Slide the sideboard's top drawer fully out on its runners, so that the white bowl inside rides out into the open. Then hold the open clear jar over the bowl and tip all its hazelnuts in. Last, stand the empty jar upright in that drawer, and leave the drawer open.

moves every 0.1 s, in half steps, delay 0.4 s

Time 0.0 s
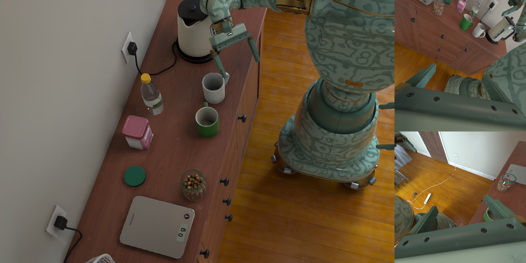C563 R506826468533563429411496455110e509840555 L604835415429564531518473595110e706827418

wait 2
R501502494498498500500
R500504484494498499500
R496506476492496497500e497504494
R497510466488494497500e497504494
R500516456484494497500e499508488
R501520446482494496500e500512484
R504524438480494494500e498514482
R506530432478494494500e498516480
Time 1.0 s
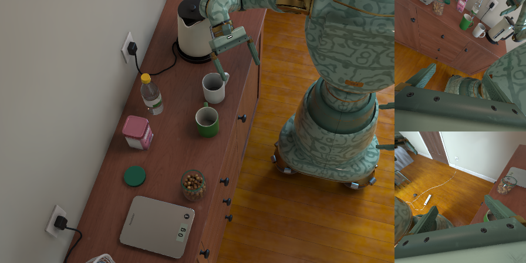C563 R506827465535560428412495453110e508841554 L604835415429564531518473595110e706827418

R511538427479496492500e500516478
R517544421479498492500e500516476
R526552420481500492500e500518476
R534560421480502494500e502518476
R541568426482504494500e504516476
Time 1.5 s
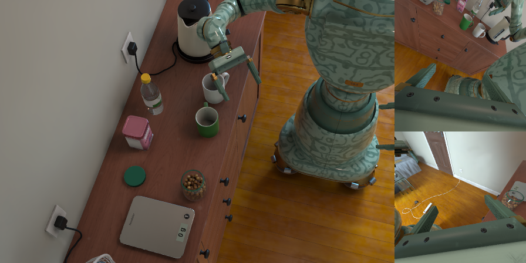C563 R507832451542547422414492449110e507844550 L604835415430564531518473595110e706827418

R549576432486506495500e504516476
R558582441490506497500e502516478
R565588450492508499500e502514478
R568592462494508501500e504512480
R573592477498506504500e504510480
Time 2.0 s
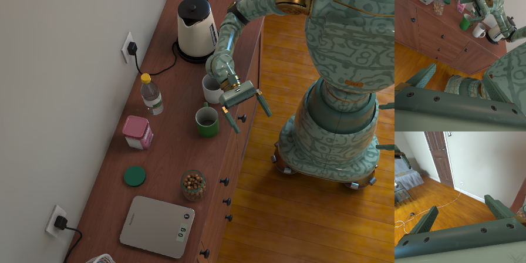C563 R515848427546526415414489450110e507849542 L604835415430564531518473595110e706827418

R573590489499506508500e502510482
R572588501499506510500e500508484
R569582511501504510500e500506484
R563576518503502512500e499506486
R556566523503502512500e499504488
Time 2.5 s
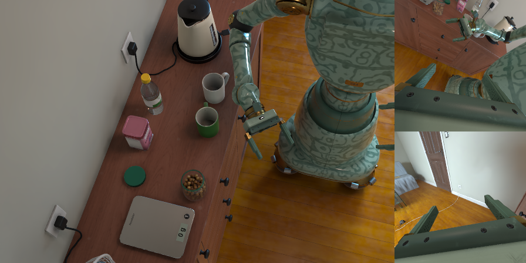C563 R533872415541520411411487456110e509853536 L604835415430564531518473595110e706827418

R550558527503500512500e499504490
R542548528501500512500e499502492
R532540525501500510500e499502494
R524528520501498508500e501502494
R517520516501498506500e500500496
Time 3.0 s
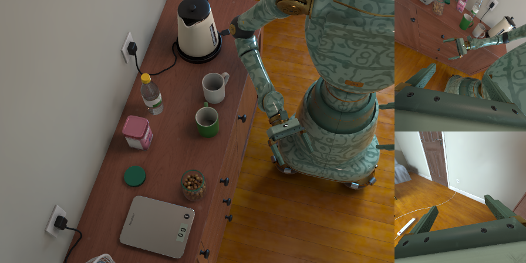C563 R552893418534524409411478460110e509855532 L604835415430564531518473595110e706827418

R509510509
hold
hold
hold
R500498500
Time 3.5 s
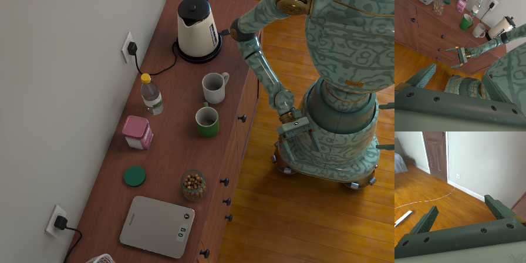C563 R560903424532528409413470460110e509856530 L604835415429564531518473595110e706827418

R503496494498500500500e497502494
R507492487496502498500e496504484
R510488479496504496500e492504475
R513484471496506498500e489504465
R511482467498506498500e488502455
R511486465500508498500e485500448
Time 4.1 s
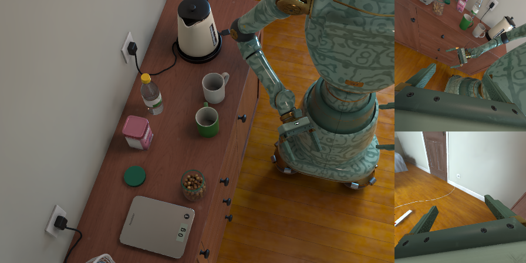C563 R561903423532527409413470460110e509856530 L604835415430564531518473595110e706827418

R509492465502510502500e482498438
R505502466505510507500e480494432
R497512470511508513500e479488428
R488522475516508520500e475482423
R477532484522508526500e475476421
